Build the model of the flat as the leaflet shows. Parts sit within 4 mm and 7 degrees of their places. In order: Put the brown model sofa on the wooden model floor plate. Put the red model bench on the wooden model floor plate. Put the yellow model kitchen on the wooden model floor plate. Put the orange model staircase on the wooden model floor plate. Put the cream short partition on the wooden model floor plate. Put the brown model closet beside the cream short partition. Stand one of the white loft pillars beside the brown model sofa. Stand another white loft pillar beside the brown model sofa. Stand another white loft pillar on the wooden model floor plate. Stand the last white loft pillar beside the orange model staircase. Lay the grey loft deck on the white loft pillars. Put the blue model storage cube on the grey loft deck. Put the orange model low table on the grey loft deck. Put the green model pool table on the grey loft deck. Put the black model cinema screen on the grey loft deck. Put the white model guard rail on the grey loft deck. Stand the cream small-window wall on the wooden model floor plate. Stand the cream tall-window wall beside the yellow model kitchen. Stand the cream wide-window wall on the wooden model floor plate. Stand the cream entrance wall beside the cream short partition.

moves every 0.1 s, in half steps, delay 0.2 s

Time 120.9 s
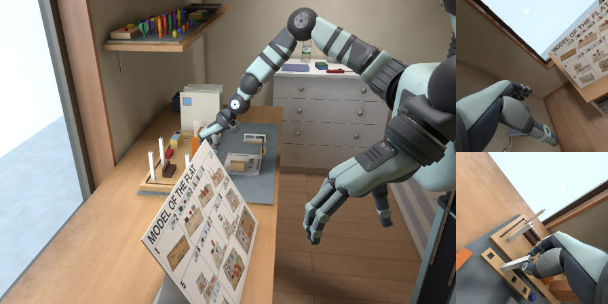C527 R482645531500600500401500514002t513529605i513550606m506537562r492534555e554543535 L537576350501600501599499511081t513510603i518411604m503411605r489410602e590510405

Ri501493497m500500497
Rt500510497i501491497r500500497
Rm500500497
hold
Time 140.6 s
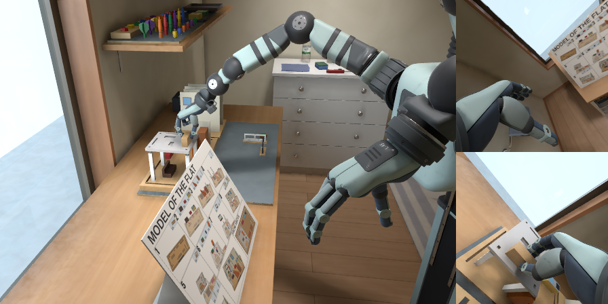C527 R464631536497600499401497513014t514526604i520553605m505553605r492537547e552545535 L536576350501600501599499511081t513510603i518411604m503411605r489410602e590510405

hold
hold
hold
R503498500498498501500t502524490i499487495m499489495
R503498500496496501500
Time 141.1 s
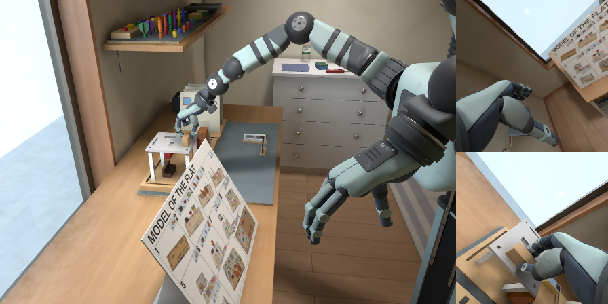C527 R464631536497600499401497513014t514526604i520553605m505553605r492537547e552545535 L536576350501600501599499511081t513510603i518411604m503411605r489410602e590510405

R503502500
R503506500
R502508499
R503508497
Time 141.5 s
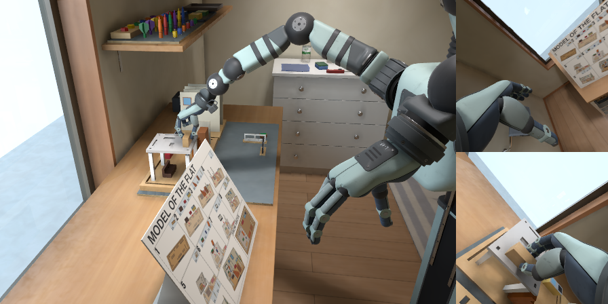C527 R464632537497600497401497511014t513526604i521553605m505553605r492537547e552547536 L537576350501600500599499511081t513510603i518411604m503411605r489410602e590510405

R503508497
hold
R504506502
hold
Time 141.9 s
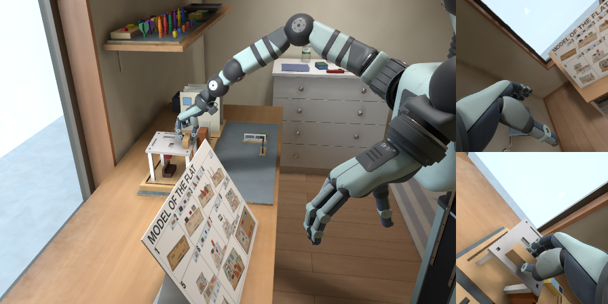C527 R464632536496600497401496511014t513526604i521553605m505553604r492537547e552547536 L537576350501600501599499511081t513510603i518411604m503411605r489410602e590510405

R504504502
R504490499
R503478497500500500500
R502480496
R503488497
hold
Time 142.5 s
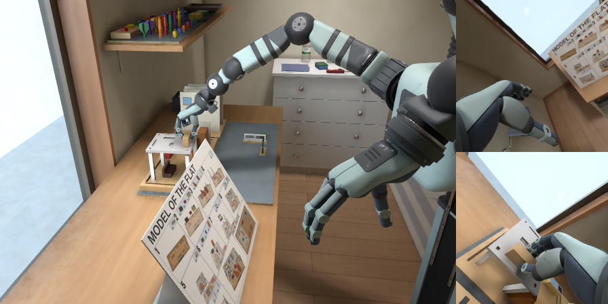C527 R464630536496600497401497511014t513526604i521553605m505553605r492537547e553545536 L536576350501600501599499511081t513510603i518411604m503411605r489410602e590510405

hold
hold
hold
hold
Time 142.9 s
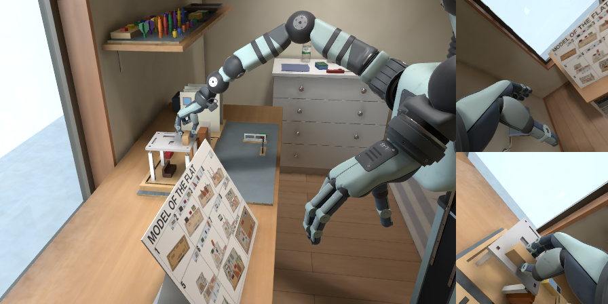C527 R464630536496600497401497511014t513526604i521553605m505553605r492537547e553545536 L537576350501600501599499511081t513510603i518411604m503411605r489410602e590510405

R502498499503504500500e496506498
R502498499504506499500
R503500497503508497500
R503500497503506497500
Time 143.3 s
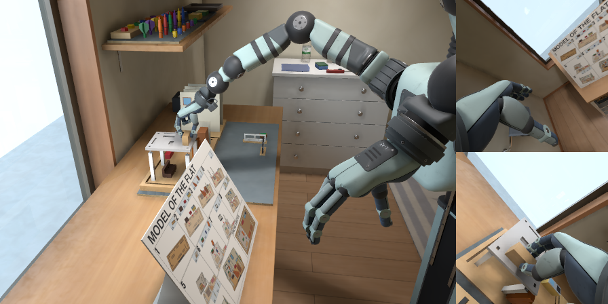C527 R464630536496600498401497513014t513526604i521553605m505553605r492537547e552546535 L537576350501600500599499511081t513510603i518411604m503411605r489410602e590510405

hold
hold
hold
hold
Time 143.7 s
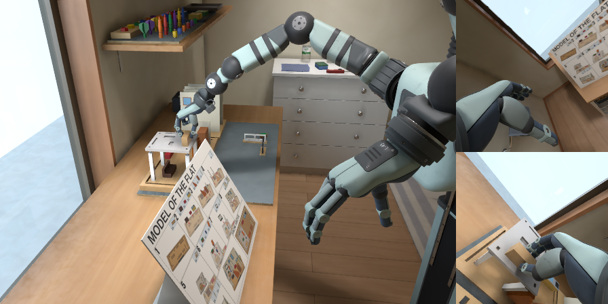C527 R464630536498600500401498516014t513526604i521553605m505553605r492537547e552545534 L536576350501600501599499511081t513510603i518411604m503411605r489410602e590510405

hold
R503500497
R503502497
R503506497500502500500
R502508499
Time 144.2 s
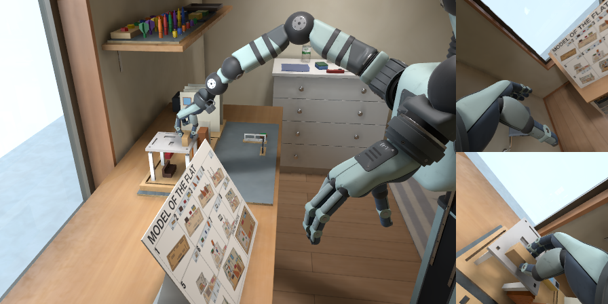C527 R464631536498600500401498516014t513526604i521553605m505553605r492537547e551546534 L536576350501600501599499511081t513510603i518411604m503411605r489410602e590510405

R503508500
R503508500
hold
hold
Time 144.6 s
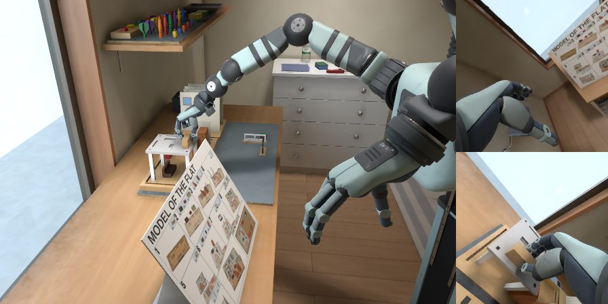C527 R464633536498600500401498517014t513526604i521553605m505553605r492537547e551547534 L536576350501600501599499511081t513510603i518411604m503411605r489410602e590510405

R503498497
hold
Rt502519493i497490497m500492497
Rt501507498i499497499m500497499
R503500500t500499500i501500500m499500500
Ri501500500m500501500
Ri500501500
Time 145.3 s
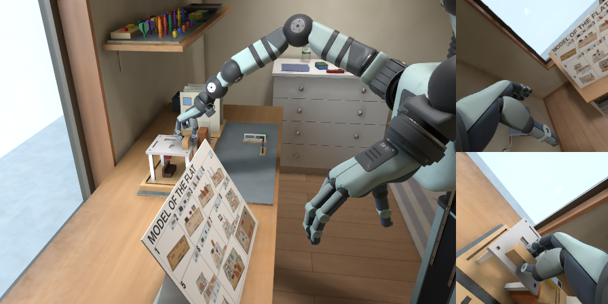C527 R464633536498600500401498517016t513525604i521554605m505554605r492537547e551547534 L537576350501600501599499511081t513510603i518411604m503411605r489410602e590510405

Rt500500499m500501500
Rt500498500i500503500m500503500
Rt500494500i500506500m500506500r500499502
Ri499505500m500505500r500499504
Rt500497500i499502500m500502500r500499504
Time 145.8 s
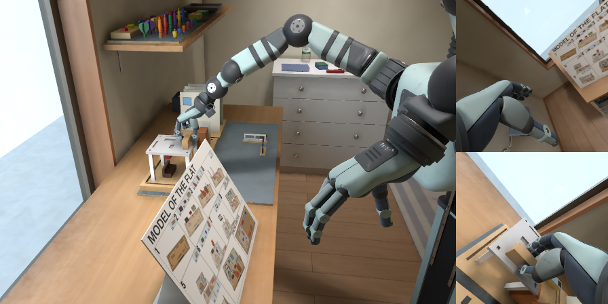C527 R464634536498600500401498517023t513522604i522557605m505558605r492536547e551547534 L536576350501600501599499511081t513510603i518411604m503411605r489410602e590510405

R503496497i499500500r500499505
R503490497r500499504
R502482499r500499504
R502476499
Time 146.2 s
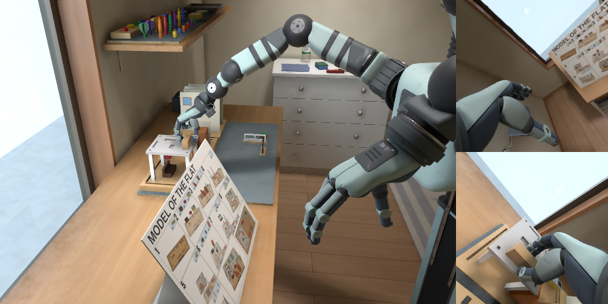C527 R464633536498600499401498517028t513519604i520560605m505560605r492535553e551547534 L536576350501600501599499511081t513510603i518411604m503411605r489410602e590510405

R504472499t500502500i500498500m500498500
R519472497t500503500
R534478494t500511498i499494499m500495499r500500499
R559492491t500501500i500499500m500499500r500499500
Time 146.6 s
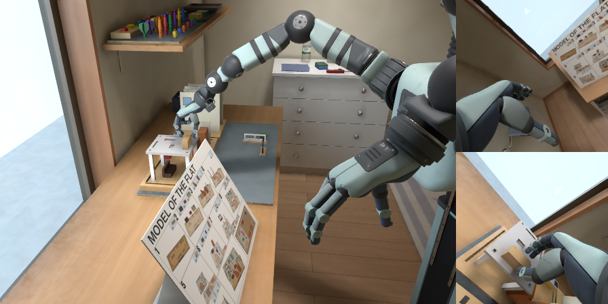C527 R465628536498600500401498517026t513520604i520558605m505559605r492534555e553543534 L536576350501600501599499511081t513510603i518411604m503411605r489410602e590510405

R575504488i500501500r500500501
R567506489r500500501
R546504492
R524502495
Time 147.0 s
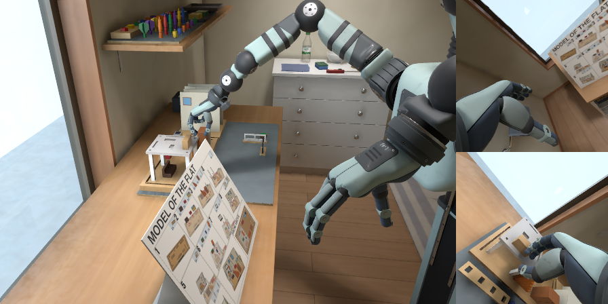C527 R479628534498600500401498517023t513522604i520557605m505557605r492534556e561537539 L537576350501600501599499511081t513510603i518411604m503411605r489410602e590510405

hold
hold
R502498499
B500499500
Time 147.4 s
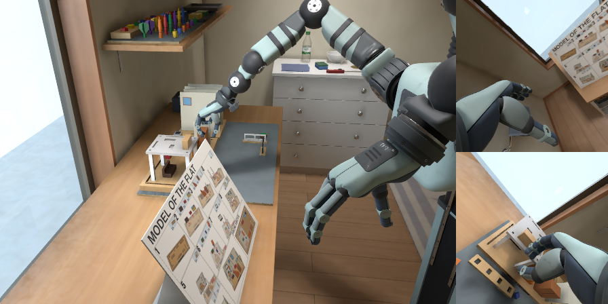C527 R481628534498600500401498517024t513521604i520558605m505557605r492534556e562536540 L536576350501600501599499511081t513510603i518411604m503411605r489410602e589510405

B501492500
B504480499
B507467498
B508456498
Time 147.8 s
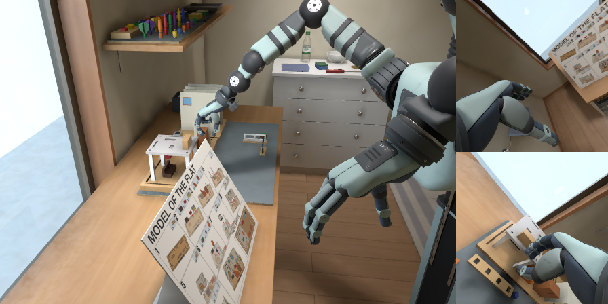C527 R481627536498600500401498517024t513521604i520558605m505557605r492534556e561536544 L536576352501600501599499511081t513510603i518411604m503411605r489410602e588510408

B509449498
B510447497
B510449497
B509455498
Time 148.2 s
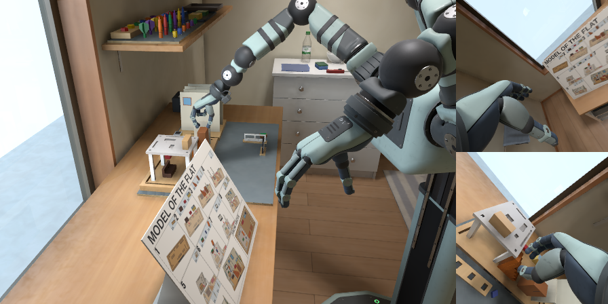C527 R475629560498600500402498518024t513521604i520558605m505557605r492534556e556536565 L528576375501600500600499510081t513510603i518411604m503411605r489410602e582510429

B507465499
B504479499
B501492499
hold
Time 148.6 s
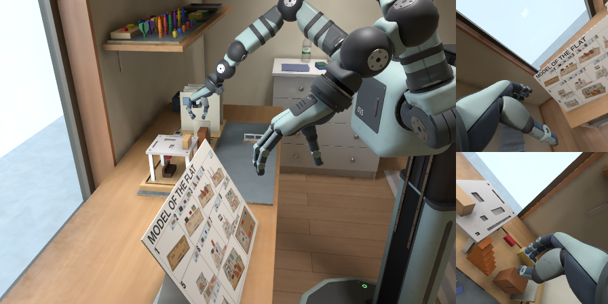C527 R470629576498600499402498518024t513521604i520558605m505557605r492534556e551535580 L523576392501600500600499509081t513510603i518411604m503411605r489410602e577510444

hold
hold
hold
hold
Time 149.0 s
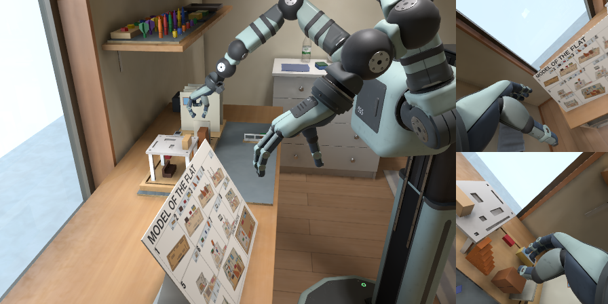C527 R471628574498600500402498518024t513521604i520558605m505557605r492534556e551536580 L524576389501600501600499509081t513510603i518411604m503411605r489410602e577510444

hold
hold
hold
hold
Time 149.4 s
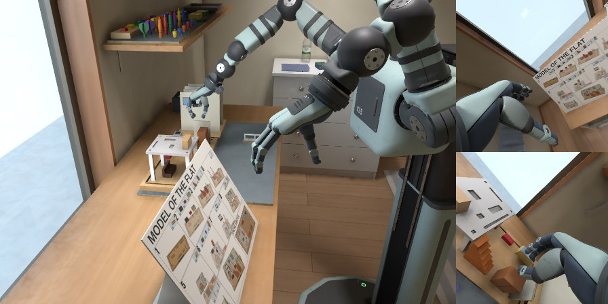C527 R471628576498600500402498518024t513521604i520558605m505557605r492534556e551536581 L523576391501600500600499509081t513510603i518411604m503411605r489410602e577510445

hold
Rt499496501i499505501m500496498
Rt499486502i497516502m499486487
Rt500476500i497525500m500479471
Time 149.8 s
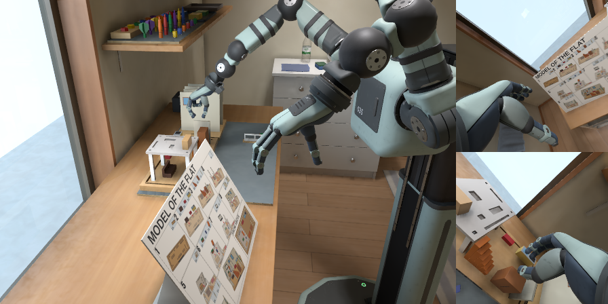C527 R471628575498600500402498518024t513521605i520559606m505557605r492534556e551536581 L523576391501600501600499509081t513510603i518411604m503411605r489410602e577510445

Rt501474498i496523498m501485464
Rt501481497i495515496m501494475
Rm500500487
Rm500500495
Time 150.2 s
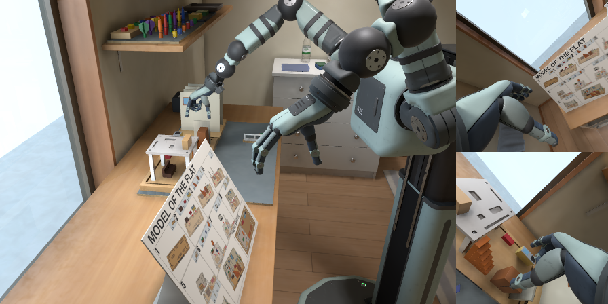C527 R471628575498600500402498518055t513493604i515587605m505536568r492534556e551536581 L523576391501600501600499509081t513510603i518411604m503411605r489410602e577510445

Rm500500497
hold
Rt500505501i500499500
Rt500509501i500496500
Rt500512501i500493500
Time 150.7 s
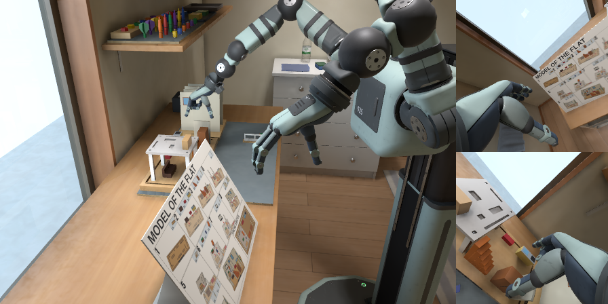C527 R471628575498600500402498518057t513491603i513584605m505536563r492534556e551536581 L523576391501600501600499509081t513510603i518411604m503411605r489410602e577510445

Rt500512500i500493499
Rt500511500i500494499
Rt500511500i500494499
Rt500511500i500492500
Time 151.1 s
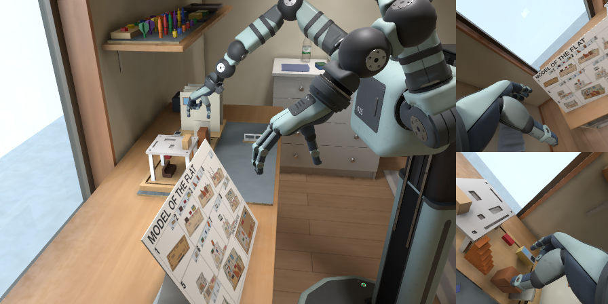C527 R471628575498600500402498518037t513505604i513574606m505536563r492534556e551536581 L523576391501600501600499509081t513510603i518411604m503411605r489410602e577510445

Rt500511500i500490500
Rt500509500i500489500
Rt500499500i500498500
Rt500507498i501490498m500500499r500500499
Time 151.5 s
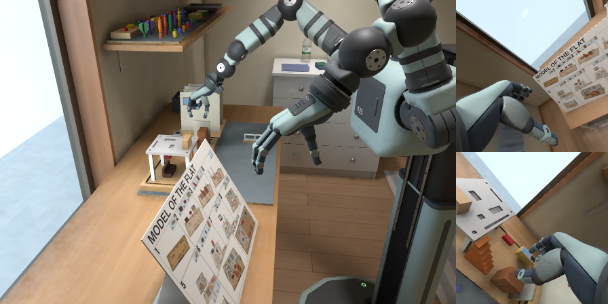C527 R471628575498600500402498518019t513518604i513563606m505536563r492534556e551536581 L523576391501600501600499509081t513510603i518411604m503411605r489410602e577510445

Rt499500500i500497500m500501500r500499500
Ri500499500m500501500r500499500
Rt500508498i500492498m500500499r500500499
Rt500501500i499499500m500499500r500501500
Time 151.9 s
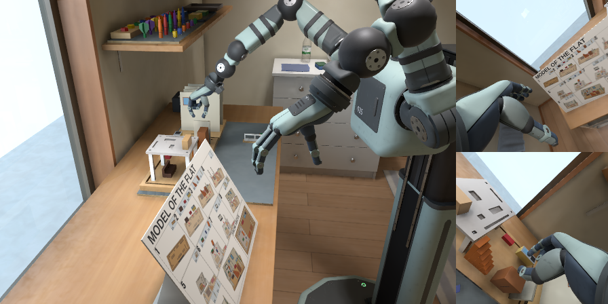C527 R471628575498600500402498518016t513519604i513559605m505537562r492533555e551536581 L523576391501600501600499509081t513510603i518411604m503411605r489410602e577510445

Rt500505499i500495499
Rt500496501i500503501m500500501r500500501
Rt500498501
hold
hold
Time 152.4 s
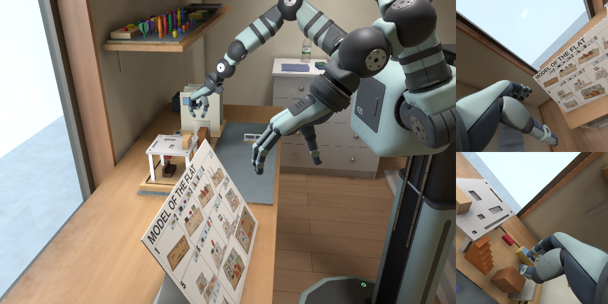C527 R471628575498600500402498518011t513522604i513556605m505536562r492534556e551536581 L523576391501600501600499509081t513510603i518411604m503411605r489410602e577510445

R513520491501488501500
R524542482501474504500
R533562474500462506500
R538576471500454506500
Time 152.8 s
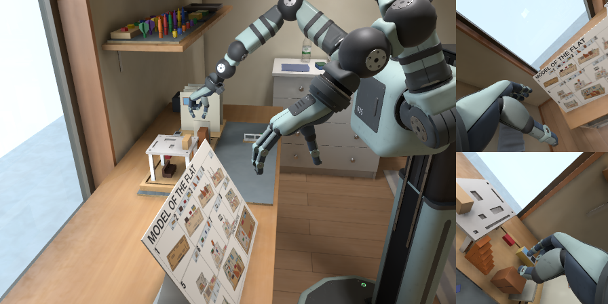C527 R472631574497600500401497512013t512521604i513557605m505537562r492534556e552538583 L523576391501600501600499509081t513510603i518411604m503411605r489410602e577510445

R541582468500452506500
R541582468500452506500
R537576470498456507500
R531568475498462507500
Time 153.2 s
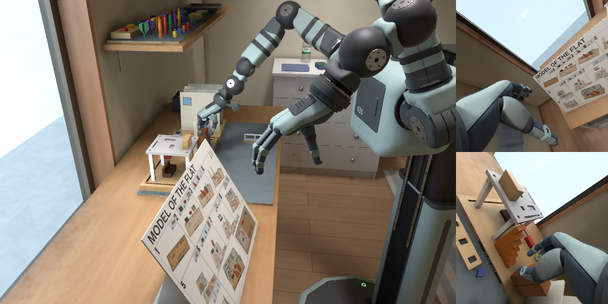C527 R480648568494600498403494479013t513521604i513557605m505537562r492534556e550548589 L523576391501600500600499509081t513510603i518411604m503411605r489410602e577510445

R524554482498472504500
R516542488499482501500
R507520493
hold
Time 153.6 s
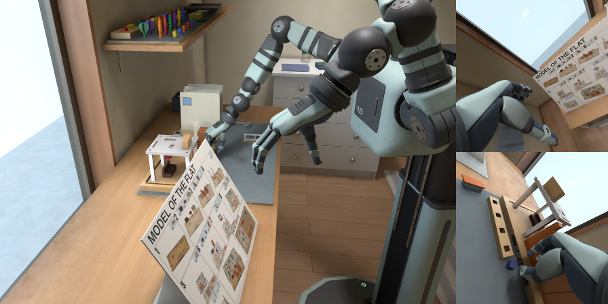C527 R486662563491599495411490455013t513521604i513557605m505537562r492534556e547558590 L523576391501600500600499509081t513510603i518411604m503411605r489410602e577510445

hold
hold
hold
hold
hold
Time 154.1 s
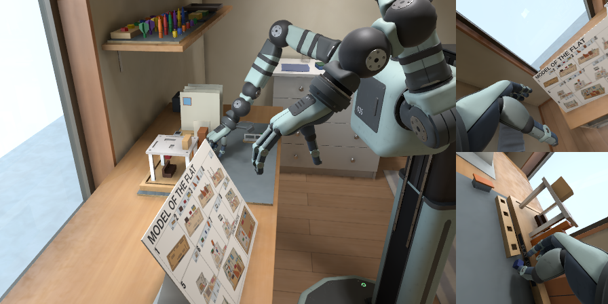C527 R486664563491599495412490454013t512521604i513557605m505537562r492534556e546559590 L523576391501600500600499509081t513510603i518411604m503411605r489410602e577510445

hold
R504508499501506501500
R506518500501512501500
R504520499500510500500
R501516499t500502500i499499500
R501512499t500503500
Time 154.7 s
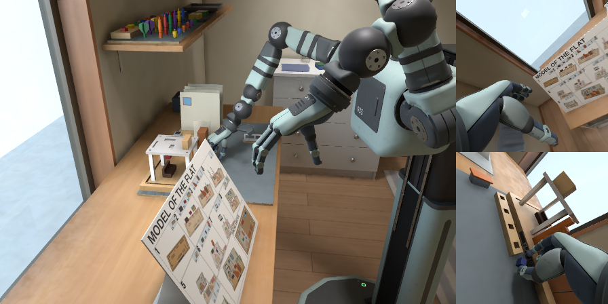C527 R487667563491599496409490459013t512521604i513557605m505537562r492534556e546561590 L523576391501600501600499509081t513510603i518411604m503411605r489410602e577510445

R503506497t500507499i500494499m500500498r500500498
R503502497t500501500i500499500m500501500r499500500
Rt500499500m500500501r500500501
Rm500500501r500500501
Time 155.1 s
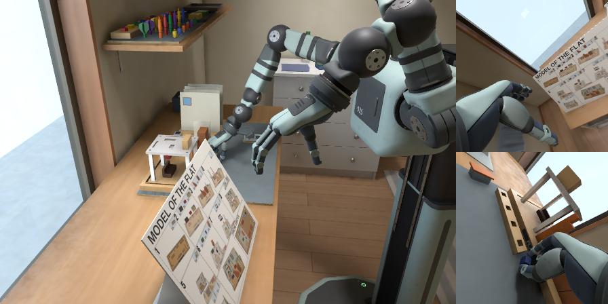C527 R487669563491599495409490459007t513526604i513554605m505537561r492534555e545563589 L523576391501600500600499509081t513510603i518411604m503411605r489410602e577510445

Rt500501500i500499500
Rt500504500i500496500
hold
Rt500504500i500496500
Rt500504500i501495500
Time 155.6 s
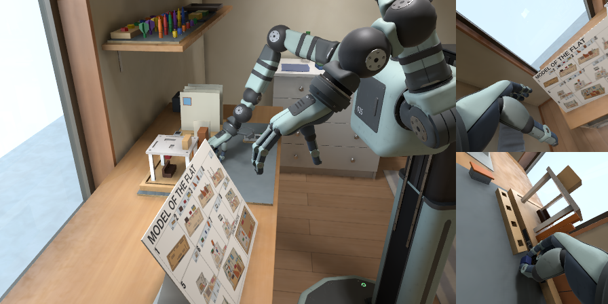C527 R487669563491599495409490459005t513527604i513553605m505537562r492534556e545563589 L523576391501600501600499509081t513510603i518411604m503411605r489410602e577510445

Rt500501499i500498499
Rt501505498i501494498m500500498r500500498
Rt501506498m500500497
Rr500500497
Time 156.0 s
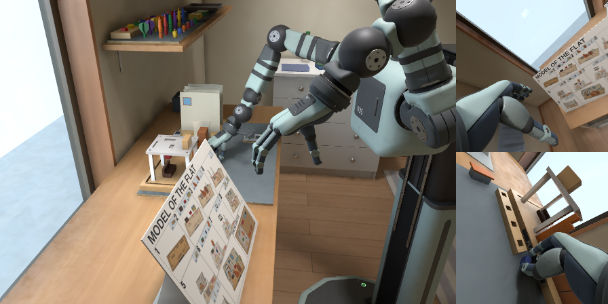C527 R487669563491599495409490459004t513527604i513551605m505537562r492534555e545563589 L523576391501600501600499509081t513510603i518411604m503411605r489410602e577510445

Rm500500497
Rr500500498
Rm500500497r500500498
hold
Rm500500497r500500498
R501494499
R501484499
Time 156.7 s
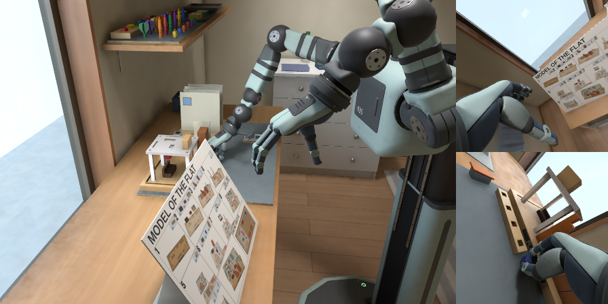C527 R487669563491599495409490459003t513528604i513551605m505537557r492534551e545563589 L523576391501600501600499509081t513510603i518411604m503411605r489410602e577510445

R499462499500506500500r500501499
R495438497500512500500e519458507
R486416494500520500500
R479402489500528500500
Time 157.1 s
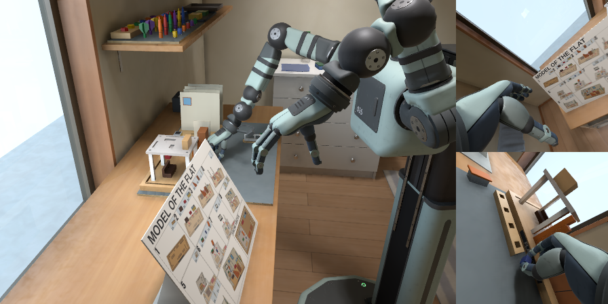C527 R486664563491599496408490462003t513528604i513551605m505537555r492534549e547557590 L523576391501600500600499509081t513510603i518411604m503411605r489410602e577510445

R470400484501534499500
R462404478501538499500
R450416465500540500500
R439432455500540500500
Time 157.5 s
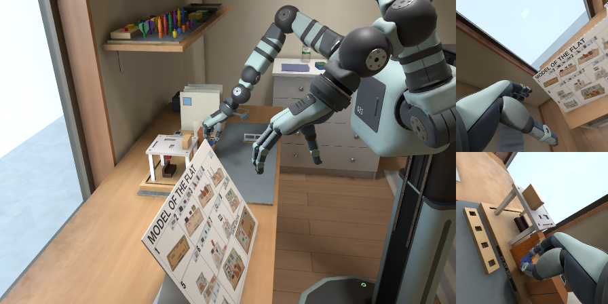C527 R480643560490599498402490483003t513528604i513551605m505537555r492535549e550541585 L523576391501600500600499509081t513510603i518411604m503411605r489410602e577510445

R432456448501536501500
R435484445500530500500
R451506458500520500500
R470516473500512500500
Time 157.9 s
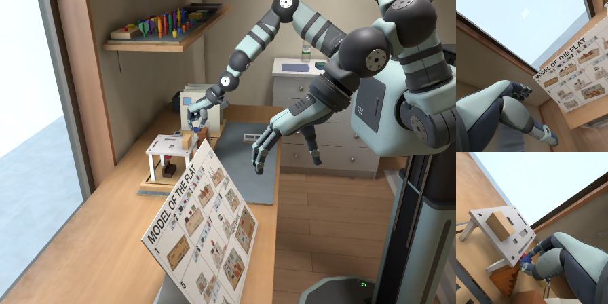C527 R466631551490599501401490510003t513528604i513551605m505537555r492535549e542537567 L523576391501600500600499509081t513510603i518411604m503411605r489410602e577510445

R488512487
hold
R501498501
hold
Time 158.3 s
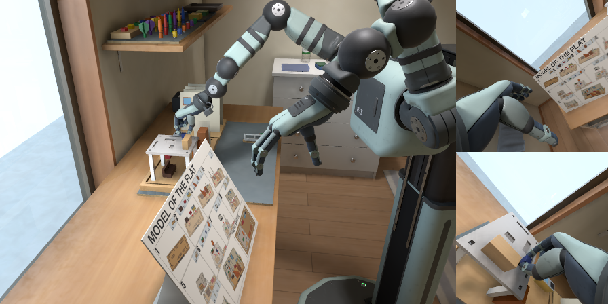C527 R460634545490600502402490518003t513528604i513551605m505537555r492535549e538540561 L523576390501600501600499509081t513510603i518411604m503411605r489410602e577510445

hold
R501502499501502501500
R500506500
R501508499500502500500
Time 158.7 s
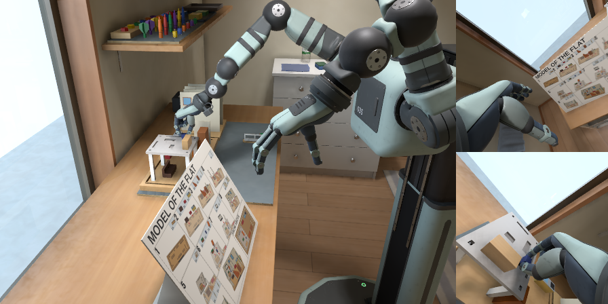C527 R460634545490599502402490518003t513528604i513551605m505537555r492535549e537540561 L523576391501600501600499509081t513510603i518411604m503411605r489410602e577510445

R503508500
R503508500
R503506500
R503504500
